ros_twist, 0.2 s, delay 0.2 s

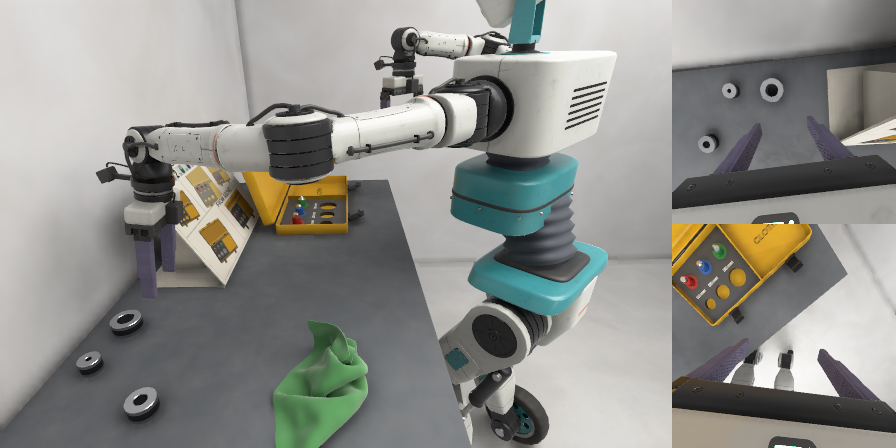R 434 -70 245, 0 0 -100, 0 -100 0, 128. L 379 696 101, 6 15 -99, 78 -62 -5, 84. Base. Camera -311 823 497, 69 -58 -43, -65 -76 -3

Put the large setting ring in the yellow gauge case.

right_twist: {linear: {x: 0.000, y: 0.000, z: 0.000}, angular: {x: 0.00, y: 0.00, z: 0.00}}
right_gripper: {position: 0.128}
left_twist: {linear: {x: 0.028, y: 0.076, z: -0.099}, angular: {x: 0.01, y: -0.09, z: 0.20}}
left_gripper: {position: 0.084}
cmd_vel: {linear: {x: 0.000, y: 0.000}, angular: {z: 0.00}}
